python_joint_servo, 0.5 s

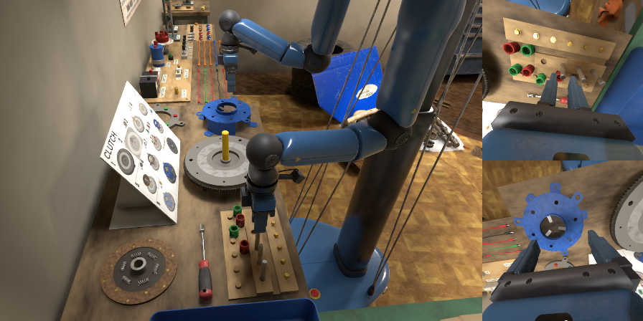R joints 22 -1 114 0 -113 -22, 394 -342 200, 0 0 -100, 0 100 0, 94. L joints 15 -9 108 0 -99 -13, 372 292 124, 0 0 -100, -3 100 0, 24. Torso joints 832. Base. Camera 478 809 742, -9 -78 -63, -99 10 1
right.servo_j([0.383, -0.014, 1.989, 0.000, -1.975, -0.383])
right.gripper.move(0.094)
left.servo_j([0.256, -0.150, 1.885, 0.002, -1.735, -0.229])
left.gripper.move(0.024)
torso.move(0.832)
base.move(0.000, 0.000, 0.000)

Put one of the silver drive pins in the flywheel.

left.servo_j([0.259, -0.148, 1.865, 0.000, -1.717, -0.233])
